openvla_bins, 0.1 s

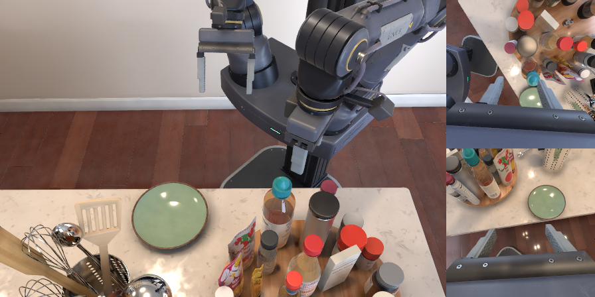R 5 -131 839, -2 96 28, -100 -5 8, 90. L 143 6 667, 3 63 78, -53 67 -52, 62. Camera 850, -3 -63 -78

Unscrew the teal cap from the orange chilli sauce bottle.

127 138 131 116 120 117 209 124 131 128 129 144 147 143
